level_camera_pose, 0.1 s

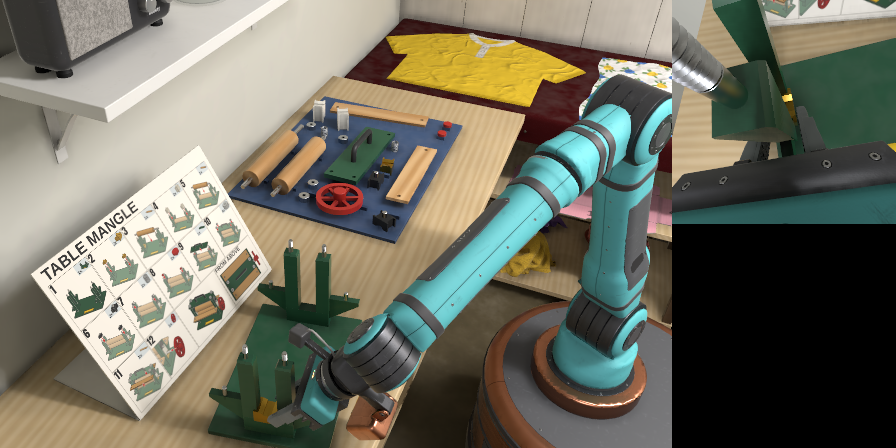R -76 863 648, -66 74 15, 21 0 98, 32. Base. Camera 934, 1 61 79, 100 -1 0
R481716412434574515521500598032 B500500500

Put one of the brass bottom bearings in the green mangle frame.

R481716412434574515521499598043
